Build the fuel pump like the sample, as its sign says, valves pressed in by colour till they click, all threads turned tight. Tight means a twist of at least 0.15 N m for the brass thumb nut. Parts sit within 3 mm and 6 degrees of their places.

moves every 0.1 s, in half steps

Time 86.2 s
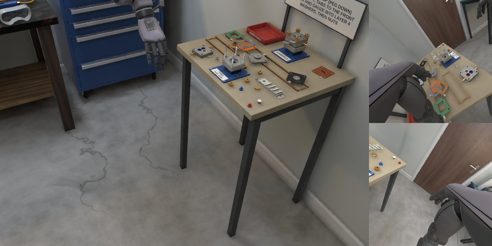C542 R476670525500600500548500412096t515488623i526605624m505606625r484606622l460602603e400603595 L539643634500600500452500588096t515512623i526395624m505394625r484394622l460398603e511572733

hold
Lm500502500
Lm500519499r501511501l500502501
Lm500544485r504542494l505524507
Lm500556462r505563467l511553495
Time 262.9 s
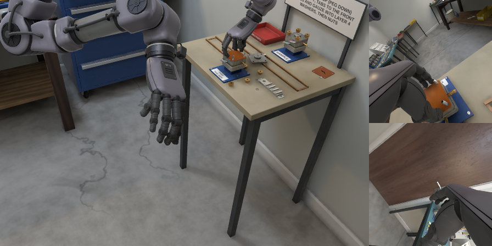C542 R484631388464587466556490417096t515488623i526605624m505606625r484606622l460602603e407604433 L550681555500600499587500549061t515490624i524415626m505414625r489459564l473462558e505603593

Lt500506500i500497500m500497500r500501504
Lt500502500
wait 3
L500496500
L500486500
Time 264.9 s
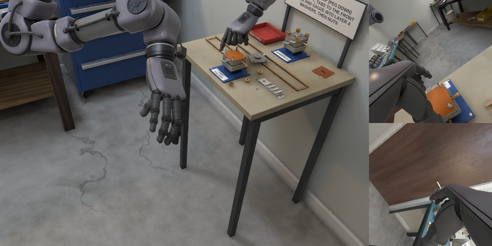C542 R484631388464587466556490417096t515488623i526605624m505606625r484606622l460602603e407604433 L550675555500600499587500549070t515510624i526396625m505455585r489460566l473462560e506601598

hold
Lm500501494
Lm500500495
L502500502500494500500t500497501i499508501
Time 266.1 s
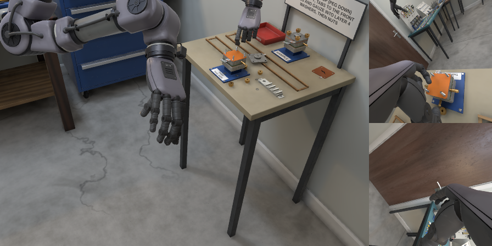C542 R484631388464587466556490417096t515488623i526605624m505606625r484606622l460602603e407603433 L559675562500600499526501597030t515486611i523425610m505457575r489460566l473462560e508585617

L526500524498424500500t500490495i500503499
L526500524500426498500t500496499i500503500
L526500524500424498500t500497499
L526502524500426498500i500502499m500500499
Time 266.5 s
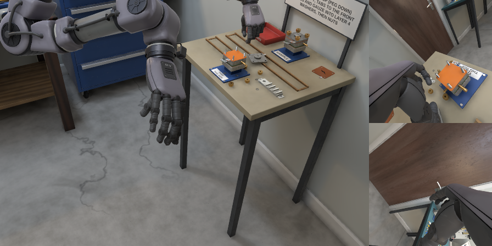C542 R484631388464587466556490417096t515488623i526605624m505606625r484606622l460602603e407603433 L565675568500600500472500596022t515480609i523428610m505457575r489460566l473462560e506577623

L528502524498424498500t501494498i500505498m500500497r500500498l500500498
L526504522498426498500t500499500i500501500m500499500r500501500l500500499
L526508524500424498500t500498500i500504500m500500499r500500499
L526516522500424498500t500502501i500498501m500500501r500500501l500500501
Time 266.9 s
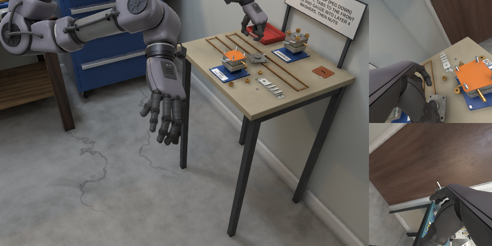C542 R484631388464587466556490417096t515488623i526605624m505606625r484606622l460602603e407604433 L570676573500600499427501568018t516477608i523432609m505456573r489460565l473462559e495580621

L526524522500424498500m500500501
L528532522500424498500
L526540522502426498500
L526544522502426498500
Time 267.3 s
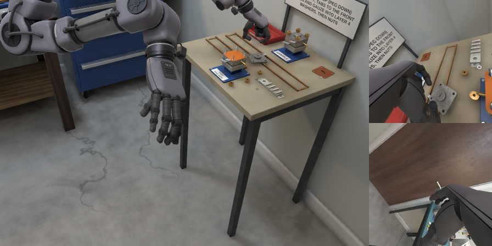C542 R484631388464587466556490417096t515488623i526605624m505606625r484606622l460602603e407604433 L576683578501600499402501520021t516478609i523429609m505456574r489460566l473462559e487591610

L524542520502430498500
L521534516500442498500
L515524511502462498500
L509514507502478498500
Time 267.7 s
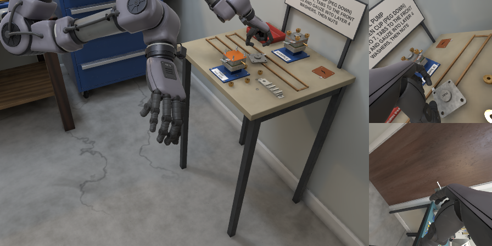C542 R484631388464587466556490417096t515488623i526605624m505606625r484606622l460602603e407604433 L580689581502600500401502485021t516478609i523429609m505456574r489460566l473462559e488599600

hold
hold
hold
L501512492
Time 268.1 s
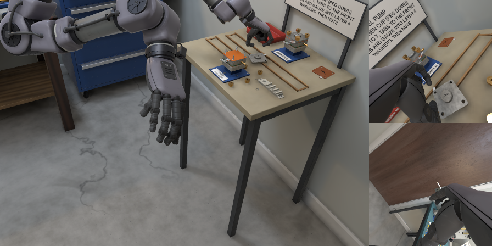C542 R484631388464587466556490417096t515488623i526605624m505606625r484606622l460602603e407604433 L580690581502600500402502482021t516478609i523429609m505456574r489460566l473462559e488600599

L501524484
L502538478
L502546480
L503538486
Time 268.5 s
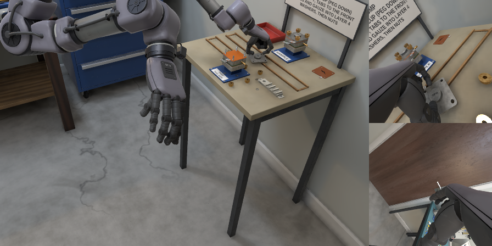C542 R484631388464587466556490417096t515488623i526605624m505606625r484606622l460602603e407604433 L580698577502600500402502482021t516478609i523429609m505456574r489460566l473462559e490604591

L500524494500500502500
L500510502
hold
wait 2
L500500500t500496500i500503500
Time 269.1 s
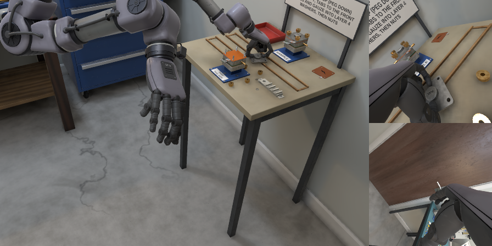C542 R484631388464587466556490417096t515488623i526605624m505606625r484606622l460602603e407604433 L580700577502600500402502482021t516478609i523429609m505456574r489460566l473462559e491606589

Lt500495500i500505500
hold
Li500505500
Lt500500499i500502499
Lt501494497i500508496m500500497r500500498l500500498
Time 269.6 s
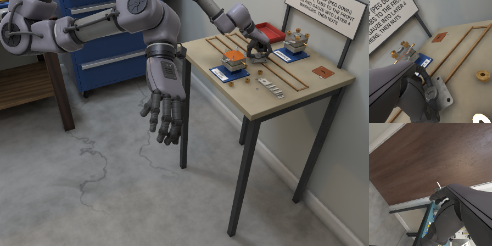C542 R484631388464587466556490417096t515488623i526605624m505606625r484606622l460602603e407604433 L580700577502600500402502482015t516475609i523434610m505456574r489460566l473462559e491606589

Lt501487495i499513493r500500497
Lt502485494i499514493m500500497l500500497
Lt502484494i499515493m500500497r500500497
Lm500500497r500500497l500500498
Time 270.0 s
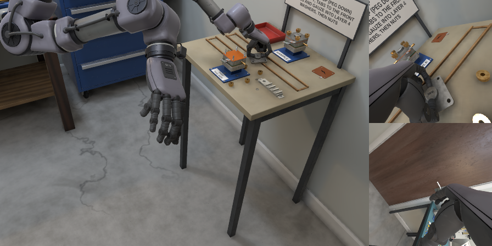C542 R484631388464587466556490417096t515488623i526605624m505606625r484606622l460602603e407604433 L580700577502600500402502482013t515474608i523435609m505456571r489460563l473462556e491606589

Lt502484494i499516493m500500497l500500498
Li499516492m500500497r500500497l500500498
hold
L500496500m500500497r500499497l500499498
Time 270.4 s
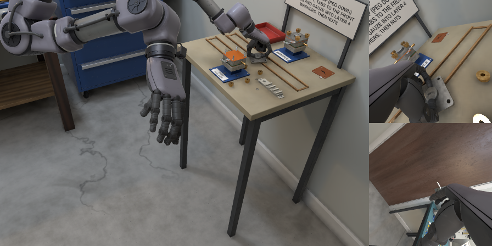C542 R484631388464587466556490417096t515488623i526605624m505606625r484606622l460602603e407604433 L580700577502600500402502482013t515474608i523435610m505456567r489460559l473462554e491606589

L500488500
L500470500500502498500m500500497r500499498l500499498
L498450498500506500500
L496428496500514500500
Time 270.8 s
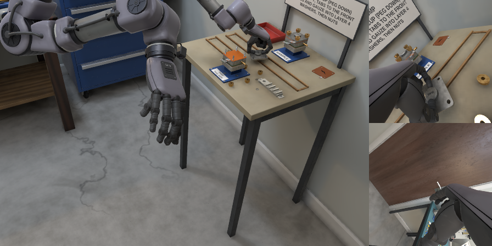C542 R484631388464587466556490417096t515488623i526605624m505606625r484606622l460602603e407604433 L580694577502600500401502484013t514474609i522435610m505456564r488459557l473461552e489604593

L493406493500524500500t504484493m500499499r500499499l500499499
L487404491500534500500
L485420487500544500500
L481446484500554500500
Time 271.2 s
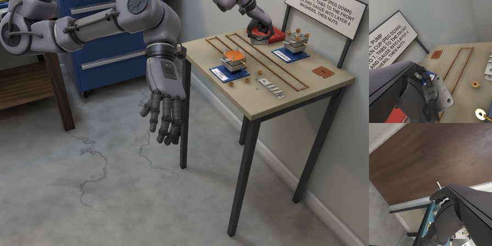C542 R484631388464587466556490417096t515488623i526605624m505606625r484606622l460602603e407603433 L578676575502600500400502508014t515474609i522435610m505455563r488458556l472460551e486593608

L478470482500562500500
L474486480498568502500
L474496478498572502500
L476500478500572500500
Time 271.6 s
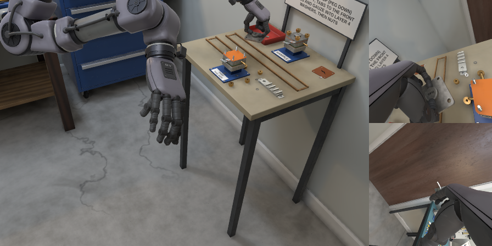C542 R484631388464587466556490417096t515488623i526605624m505606625r484606622l460602603e407604433 L572672570501600499415501553014t515474609i522435610m505455563r488458556l472460551e490584618

L476500478500574500500
L474500480500574502500
L474500480498576502500
L476500478498574502500
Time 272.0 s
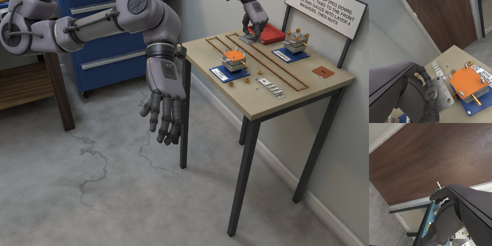C542 R484631388464587466556490417096t515488623i526605624m505606625r484606622l460602603e407604433 L567672566501600499455501589014t515474609i522435610m505455563r488458556l472460551e501577623

L478498478498572500500
L476498476498574502500
L474498478500574502500
L474500478500576502500
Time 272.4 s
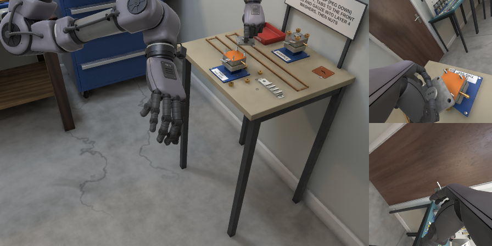C542 R484631388464587466556490417096t515488623i526605624m505606625r484606622l460602603e407604433 L561672561500600498507502600014t515474609i522435610m505455563r488458556l472460551e508579621

L476500478500572502500
L476502478500574502500
L476504478502574502500
L476510478502572502500
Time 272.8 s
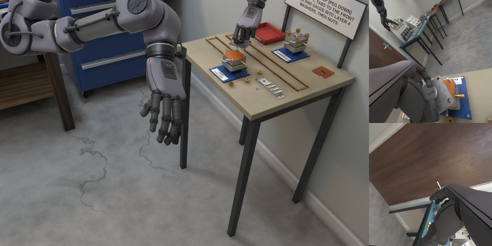C542 R484631388464587466556490417096t515488623i526605624m505606625r484606622l460602603e407604434 L557672557500600498551502586014t515474609i522435610m505455563r488458556l472460551e509591611

L476518478502568502500
L480520482502556502500
L487518487502538502500
L494512495502522500500
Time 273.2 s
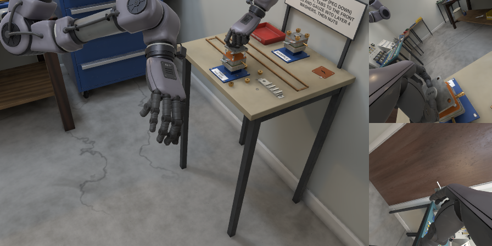C542 R484631388464587465556490417096t515488623i526605624m505606625r484606622l460602603e407604434 L552675552498600499585502553014t515474609i522435610m505455563r488458556l472460551e507602595

L498506498
hold
hold
hold
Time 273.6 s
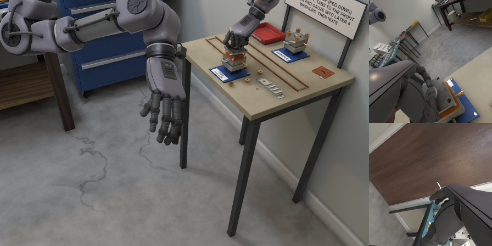C542 R484631388464587466556490417096t515488623i526605624m505606625r484606622l460602603e407604433 L551676552499600499587502550014t515474609i522435610m505455563r488458556l472460551e506603593

L500506500504500498500
L500510500508500495500
L498510498
hold
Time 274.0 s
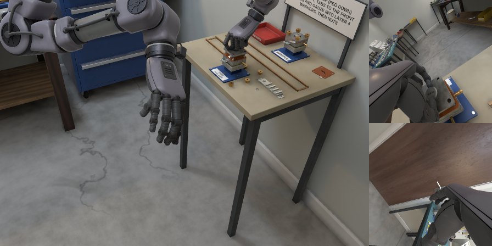C542 R484631388464587466556490417096t515488623i526605624m505606625r484606622l460602603e407604433 L551678552501600503587498550014t515474609i522435610m505455563r488458556l472460551e505605591

L502502502
L502502502
hold
L498502500
